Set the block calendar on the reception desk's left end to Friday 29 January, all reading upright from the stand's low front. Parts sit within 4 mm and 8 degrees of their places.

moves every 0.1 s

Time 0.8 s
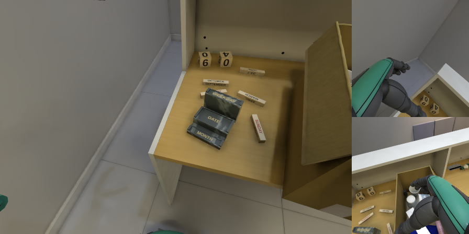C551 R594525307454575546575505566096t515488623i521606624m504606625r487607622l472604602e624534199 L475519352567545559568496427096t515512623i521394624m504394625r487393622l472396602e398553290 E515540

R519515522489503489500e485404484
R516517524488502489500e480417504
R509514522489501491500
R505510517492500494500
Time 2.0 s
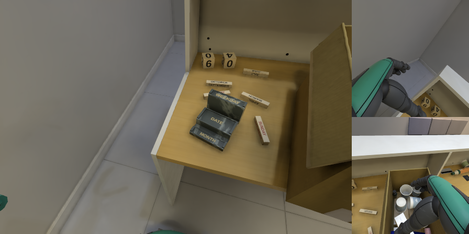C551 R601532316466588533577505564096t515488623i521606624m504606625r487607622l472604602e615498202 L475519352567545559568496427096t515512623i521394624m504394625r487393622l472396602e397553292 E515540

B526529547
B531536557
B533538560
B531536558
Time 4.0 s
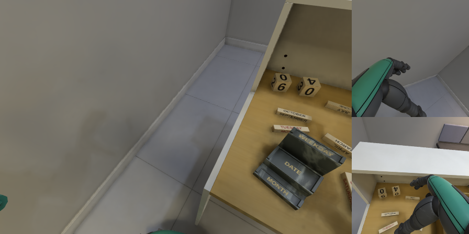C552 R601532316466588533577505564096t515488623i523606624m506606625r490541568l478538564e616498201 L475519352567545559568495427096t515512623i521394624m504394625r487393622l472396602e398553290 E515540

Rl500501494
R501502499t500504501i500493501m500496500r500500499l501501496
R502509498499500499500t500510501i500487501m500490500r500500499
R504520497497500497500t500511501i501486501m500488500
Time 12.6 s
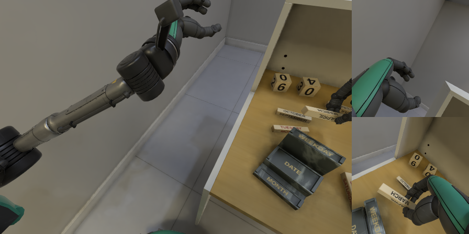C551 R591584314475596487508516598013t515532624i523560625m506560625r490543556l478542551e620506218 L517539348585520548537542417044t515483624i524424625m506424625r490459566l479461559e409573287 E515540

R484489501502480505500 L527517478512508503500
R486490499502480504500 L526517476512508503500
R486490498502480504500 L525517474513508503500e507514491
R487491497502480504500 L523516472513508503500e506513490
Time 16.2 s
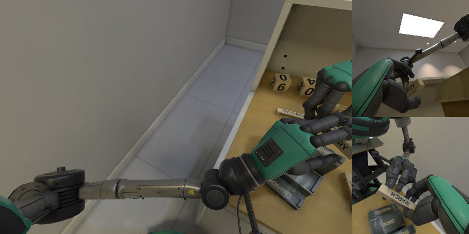C551 R567568297487595471401488506013t514532624i524559625m506560625r490543556l478542551e618513234 L564564283598512513492596473045t515483624i524423625m506423625r490459566l478461560e431593274 E515540

L501500500
hold
hold
Rt504518494 Lt500494500i500505500m500505500
hold
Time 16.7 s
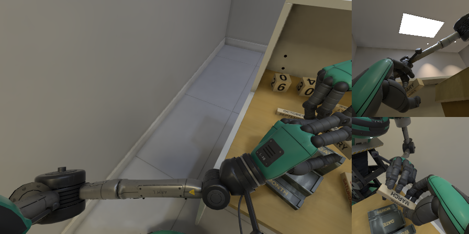C551 R567568297487595471401488506013t515532624i524559625m506559625r490543556l478542551e618513234 L564564284598512513492596473043t515482624i524424625m506424625r490459566l478461560e432594274 E515540

Li500505500m500505500
Lt500496500i500505500m500505500
Lt500496500i500505500m500505500
Lt500496500i500505500m500505500
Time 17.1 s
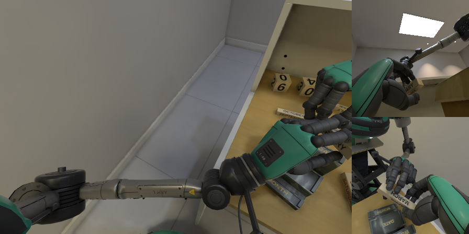C551 R567568297487595471401488506013t516532624i524560625m506559625r490543556l478542551e618513234 L564564284598512513492596473028t515475625i524432625m506432625r490459566l478461560e432594274 E515540

Lt500496500i500505500m500505500
Lt500495500i500505500m500505500
Lt500495500i500505500m500505500
Lt500495500i500505500m500505500
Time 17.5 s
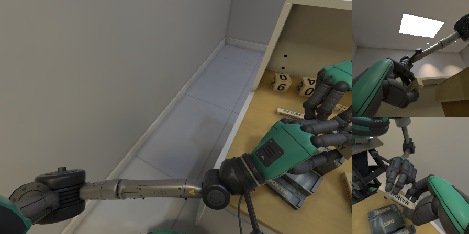C551 R567568297487595471401488506013t516532624i524560625m506559625r490543556l478542551e618513234 L564564284598512513492596473017t515470625i524438626m506438625r490459566l478461560e432594274 E515540

Lt500495500i500505500m500505500
Rt501518494i498491497 Lt500498499i500501499m500501499
Lt500491497i499504498m500503498r500500499l501500499
Lt501483494i499507497m500507496r500500497l501500497
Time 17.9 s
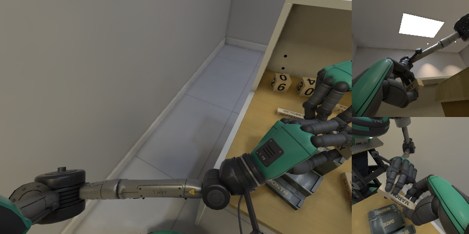C551 R567568296487595471401488506013t515532624i523560625m506559625r490543556l478542551e618513234 L564564284598512513492596473014t515469624i524440625m506439625r490460566l479461559e432594274 E515540

Lt502479493i498510497m500509496
Lt502481493r500500497l501500497
Lm499509496r500500497l501499498
Ll501499498
Lt502482494r500500497l500500498
hold
Lr500499497l500500498
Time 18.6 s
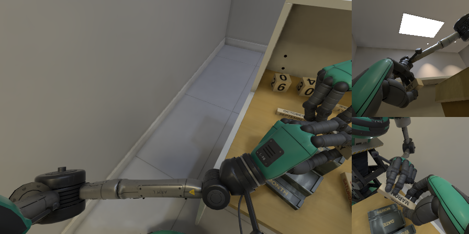C551 R567568296487595471401488506013t515532624i523560625m506559625r490543556l478542551e618513234 L564564284598512513492596473013t515467624i523440625m506439625r490460559l479460554e432594275 E515540

Rt501513496i499493497m500494497
Rt500505499i500498499m500498499
Rt500499500i500501500m500501500 Lr500499498l500499499
Rt500499500i500501500m500501500
Rt500498500i500502500m500502500
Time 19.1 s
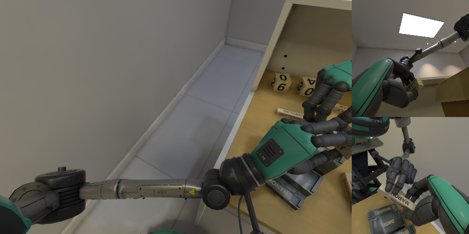C551 R567568297487595471401488506017t515530624i524562625m506561625r490543556l478542551e618513234 L565564284598512513492596473013t515467624i523440625m506440625r490458557l478459552e432594275 E515540

Rt500498500i500502500m500502500 Lr499499499l500499499
Rt500494500i500506500m500507500r500499501l500499501
Rt500489500i500512500m500512500r500497503
Rt500491500i500511500m500511500r500498506l501498505
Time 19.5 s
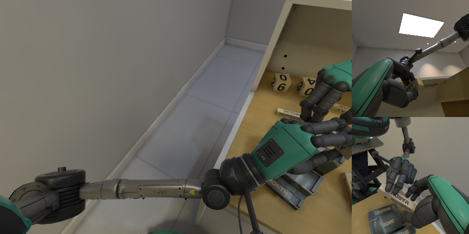C551 R567568297487595471401488506034t515522624i524571625m506571625r490541558l478541552e618513234 L564564284598512513492596473013t515468624i523440625m506440625r490457556l478458551e432594274 E515540

Rr500499504l501499504
Rr500500503l501499506
Rr500500502
Rr500500502l500499504
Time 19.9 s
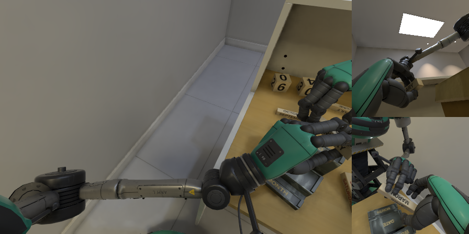C551 R567568297487595471401488506041t515519624i524575625m506575625r490540562l479539558e618513234 L564564284598512513492596473013t515468624i523440625m506440625r490457556l478458551e432594274 E515540

R500499500r500500502l500500502
Rr500500502
R500497500r500500502
R500495501r500500502
R502487504
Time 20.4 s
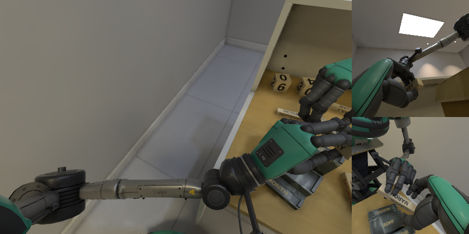C551 R567567297487595471401488506042t515518624i524575625m506575625r490540566l479539560e618513234 L564564284598512513492596473013t515468624i523440625m506440625r490457556l478458551e432594274 E515540

R504479507 L500500500
R508470509500502500500 L499505500499499502500
R511466508500504501500 L497513501498497505500
R517468503500509503500 L495524502497495509500
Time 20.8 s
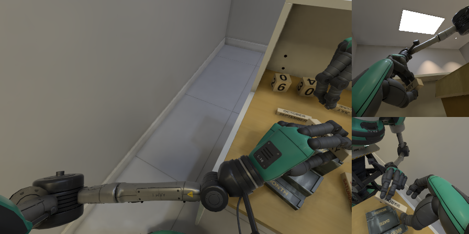C551 R571555300485595471401487509042t515518624i524575625m506575625r490540566l479539560e617510235 L564568284597517516488595471013t515468624i523440625m506440625r490457556l478458551e431594272 E515540

R521474498499514503500 L494532503497493513500
R524479494499517504500 L495535505497492515500
R524480492499518504500 L496534506497492516500e495507479
R524482492499519505500 L497531508498491517500e497501496
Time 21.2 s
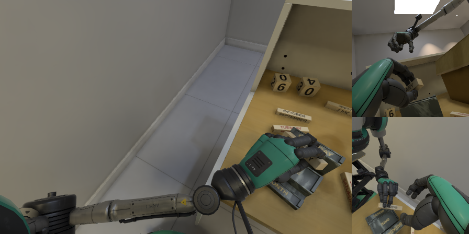C551 R579547299475593475406483529042t515518624i524575625m506575625r490540566l479539560e621511225 L562580286591534523475590466013t515468624i523440625m506440625r490457556l478458551e428598262 E515540

R525482492499519505500 L498528508499491518500
R525482492499519504500 L500524507499492518500
R524481491500519504500 L501520504499492518500
R524482491499519504500 L502515501500492518500
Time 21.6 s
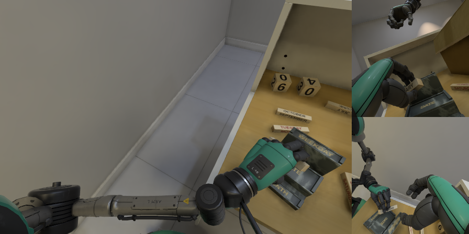C552 R589539295462591484420477556042t515518624i524575625m506575625r490540566l479539560e623516213 L561592289575557533456580459013t515468624i523440625m506440625r490457556l478458551e429597267 E515540

R524482491499518505500 L502511498500493519500
R525482492499518505500 L503508495500493519500e520497514
R524482491500519504500 L503506492499493518500e525499509
R524482491499519504500 L503504489499493518500e528502503
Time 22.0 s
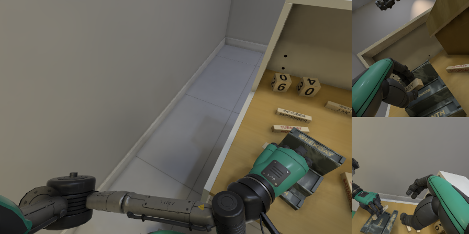C552 R598532292453588494439473575042t515518624i524575625m506575625r490540566l479539560e624522203 L562597287555574539442567454013t515468624i523440625m506440625r490457556l478458551e436596272 E515540

R523482490499519504500 L503503486499493518500e531503499
R523481491499519505500 L503502484498493518500
R523482491500519504500 L502503482498493518500
R524482491500518504500 L502503482497494518500
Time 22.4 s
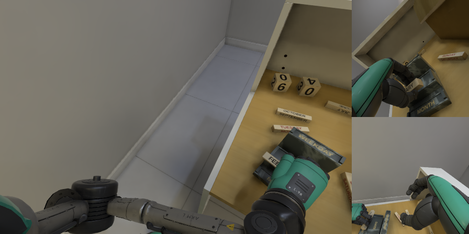C552 R606526290448585504460471587042t515518624i524575625m506575625r490540566l479539560e624529196 L562598282534585541433552448013t515468624i523440625m506440625r490457556l478458551e449597270 E515540

R523482491499518504500 L501505482497494517500
R522482491499518505500 L501509486498495512500
R520484492499517504500 L500514490499497508500
R515488493500513503500 L500514496
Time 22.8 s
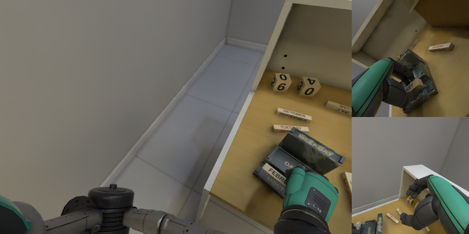C551 R616518287446582518487471595042t515518624i524575625m506575625r490540566l479539560e623534193 L561603276515590540428538442013t515468624i523440625m506440625r490457556l478458551e458598266 E515540

R509491496500508501500 L500512498
R505496498500504501500 L500507500
hold
hold
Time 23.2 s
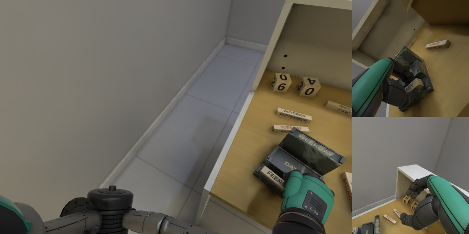C552 R618517286446581521492470595042t515518624i524575625m506575625r490540566l479539560e623535192 L562605276515591540428537442013t515467624i523440625m506440625r490457556l478458551e458598265 E515540

R499499500
hold
L500500500501500501500
L500500500502500503500
R500500500 L500500500503500504500
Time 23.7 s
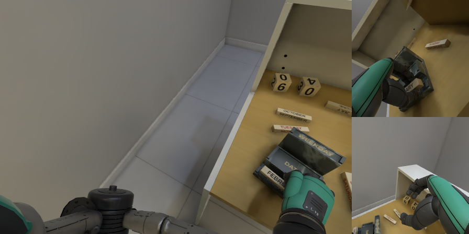C552 R618517286446581521492470595042t515518624i524575625m506575625r490540566l479539560e623535192 L562605276513590541427537442013t515467624i523440625m506440625r490457556l478458551e459598265 E515540

L500500499504499504500e507497503
L500502499504499503500
L500504500502500502500
L500504500
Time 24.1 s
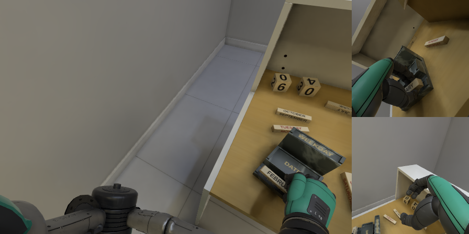C551 R618517286446581521492470595042t515518624i524575625m506575625r490540566l479539560e623535192 L561606276509589545426536443013t515467624i523440625m506440625r490457556l478458551e460597266 E515540

L501502499499500500500
L501501499498500498500
L500502500496500497500
L498502501496500496500
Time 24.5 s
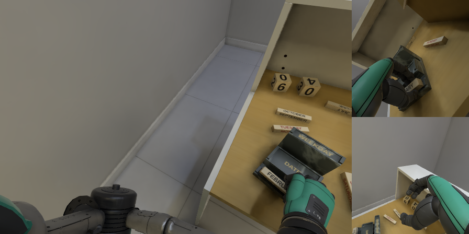C551 R618517286446581521492470595042t515518624i524575625m506575625r490540566l479539560e623535192 L562607276511590543427536443013t515467624i523440625m506440625r490457556l478458551e459598266 E515540

L498502501497500497500
L498501501498500498500
Lt501482494i499511496m500508497
L499501500499500501500
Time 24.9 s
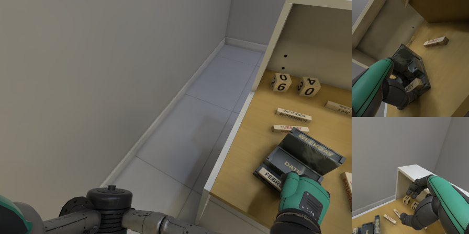C551 R618517286446581521492470595042t515518624i524575625m506575625r490540566l479539560e623535192 L561608276514591539428536441013t515468624i523440625m506440625r490457556l478458551e457598265 E515540

L500501500498500502500
L501501500498500503500
hold
hold
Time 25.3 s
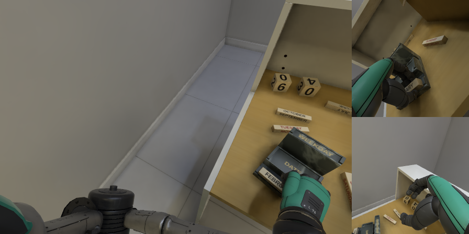C551 R618517286446581521492470595042t515518624i524575625m506575625r490540566l479539560e623535192 L561608276511592538427533441013t515467624i524440625m506439625r490457556l478458551e459598265 E515540

Lt501487496i498508497m499507497
Lt500495499i499503499m500502499
Lt500501500i500499500m500499500
Lt500501500m500499500
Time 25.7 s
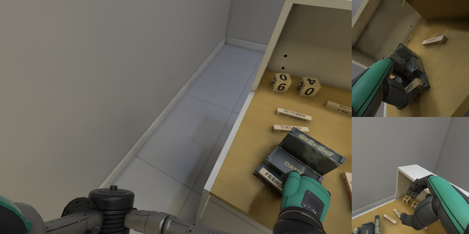C551 R618517286446581521492470595042t515518624i524575625m506575625r490540566l479539560e623535192 L561608276511592538427533441015t515468624i524439625m506438625r490457556l478458551e459598265 E515540

Lt500502500i500498500m500498500
Lt500502500i500498500m500498500
Lt500504500i500496500m500496500
Lt500504500i500497500m500497500
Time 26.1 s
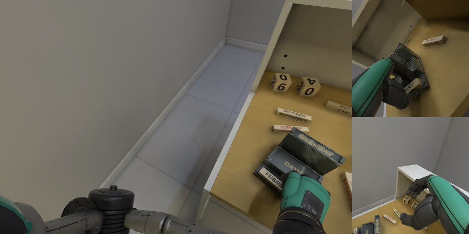C551 R618517286446581521492470595042t515518624i524575625m506575625r490540566l479539560e623535192 L561608276511592538427533441020t515471624i524436625m506436625r490457556l478458551e459598265 E515540

hold
Lt501500500
Lt500499500
Lt500499500m500498500
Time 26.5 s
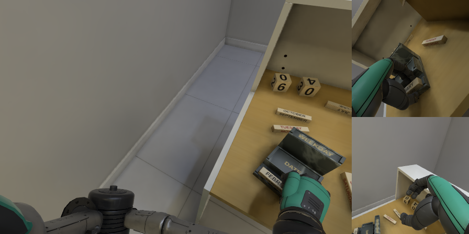C551 R618517286446581521492470595042t515518624i524575625m506575625r490540566l479539560e623535192 L561608276511592538427533441023t515473624i524434625m506435625r490457556l478458551e459598265 E515540

L500499500
L500498500
L499496499
L499492498
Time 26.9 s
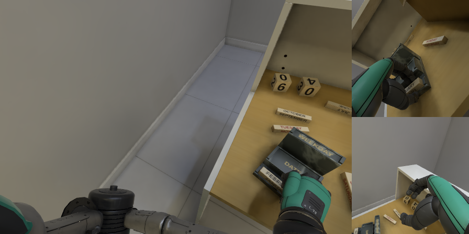C551 R618517286446581521492470595042t515518624i524575625m506575625r490540566l479539560e623535192 L561607276511592538427533441024t515472624i524434626m506433625r490457556l478458551e459598265 E515540

L499487497r500500501l500500501
L500480498r500501501l500501501e508497504
L501476500r500503503l500500503e511493510
L502478501t500501500r500502506l501502505e511491514
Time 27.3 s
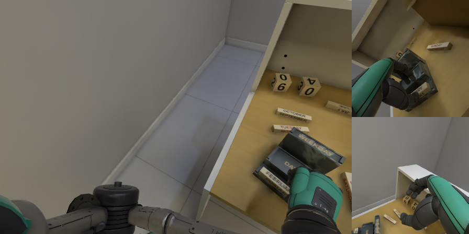C551 R618517286446581521492470595042t515518624i524575625m506575625r490540566l479539560e623535192 L561600275511592538427533441024t515473624i524434626m506433625r490460558l478459553e462597267 E515540

L501484501l501501503e509492512
L500491500l501502504e505495507
Lr500500502
Lr500500502l501501503
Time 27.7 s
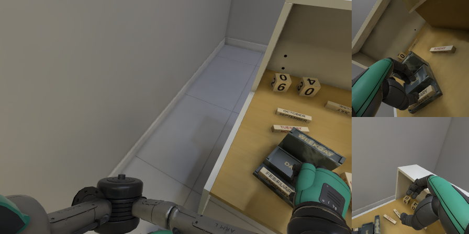C551 R618517286446581521492470595042t515518624i524575625m506575625r490540566l479539560e623535192 L561597275511592538427533441025t515473624i524434626m506433625r490460564l479461558e464594270 E515540

Lr500500502
Lr500500502l500500501
L498499503499500499500
L493498508498500498500
L484495518496500496500
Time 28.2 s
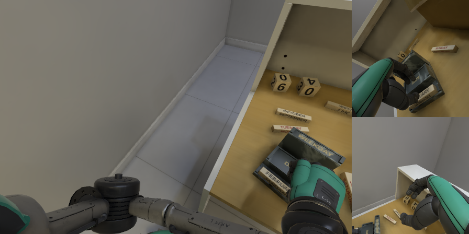C551 R618517286446581521492470595042t515518624i524575625m506575625r490540566l479539560e622535192 L560596277513592536427533440025t515473624i524434626m506433625r490460566l478461559e462595271 E515540

L475493527494500494500
L468491536492499492500
L464490539492499492500e452498511
L463489541492499492500e450495511
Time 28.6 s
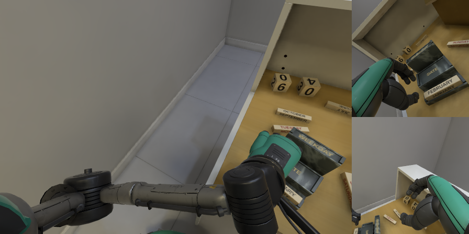C551 R618517286446581521492470595042t515518624i524575625m506575625r490540566l479539560e623535192 L547593291522594526431534436025t515473624i524434626m506433625r490460566l478461559e447595274 E515540

L463489541491499491500e450492508
L463490541491499491500
L463489541491500491500
L463490541491500492500
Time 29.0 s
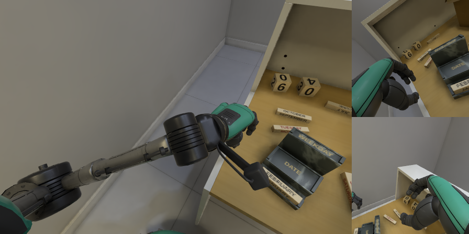C551 R618517286446581521492470595042t515518624i524575625m506575625r490540566l479539560e623535192 L533589307533593514435534432025t515473624i524434626m506433625r490460566l478461559e427591276 E515540

L463490541491499492500
L463490541491499491500
L463490541492499491500
L463490541491499491500
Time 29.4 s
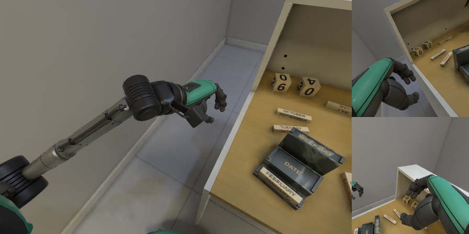C551 R618517286446581521492470595042t515518624i524575625m506575625r490540566l479539560e623535192 L521585321543590505439533427025t515473624i524434626m506433625r490460566l478461559e410584276 E515540

L463491540491499491500
L464491540491499491500
L465491538492499492500
L470491532493500493500
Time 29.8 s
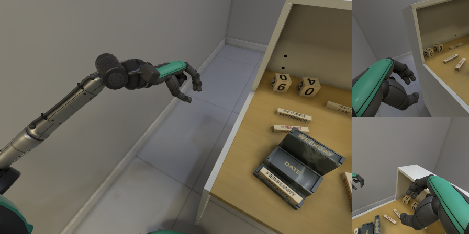C551 R618517286446581521492470595042t515518624i524575625m506575625r490540566l479539560e623535192 L505581338554584494445530423025t515473624i524434626m506433625r490460566l478461559e400576276 E515540

L478494523495500495500
L488497513497500497500
L495499505
hold
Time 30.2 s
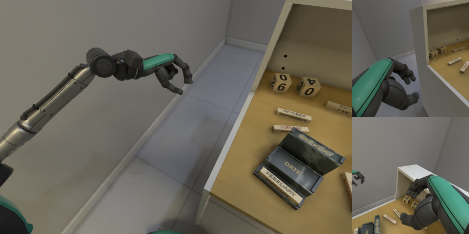C551 R618517286446581521492470595042t515518624i524575625m506575625r490540566l479539560e623535192 L501579343557581491446530422025t515473624i524434626m506433625r490460566l478461559e398574276 E515540

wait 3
B500500501
B498501510
L500499500 B494502525
B490504543
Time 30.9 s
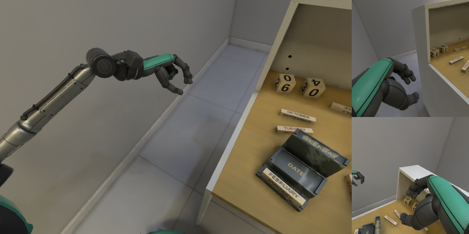C552 R618517286445581521492470595042t515518624i524575625m506575625r490540566l479539560e622535192 L501580343557582491445529422025t515473624i524434626m506433625r490460566l478461559e398574275 E515540

B486505556
B484507566
B483507571
B484506570
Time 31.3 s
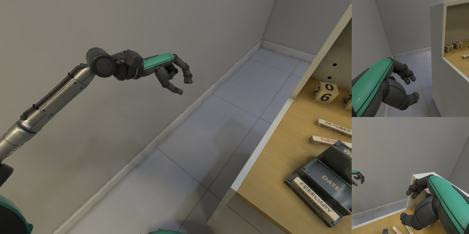C551 R618517286446581521492470595042t515518624i524575625m506575625r490540566l479539560e622535195 L501579343557581491445530422025t515473624i524434626m506433625r490460566l478461559e396574273 E515540

B485505562
B488505549
B492504533
hold
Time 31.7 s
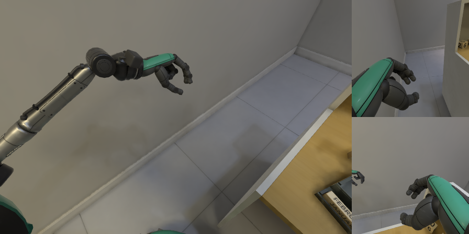C551 R618517286446581521492470595042t515518624i524575625m506575625r490540566l479539560e623535193 L501579343557581491446530422025t515473624i524434626m506433625r490460566l478461559e398574275 E515540

hold
hold
hold
hold
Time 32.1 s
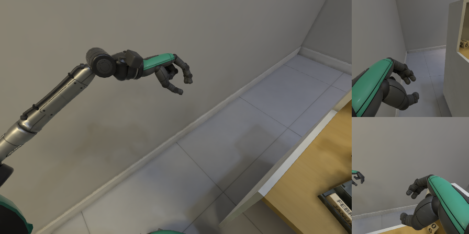C552 R618517286446581521492470595042t515518624i524575625m506575625r490540566l479539560e622535192 L501579343557581491445529422025t515473624i524434626m506433625r490460566l478461559e398574276 E515540

hold
L500500500
hold
hold
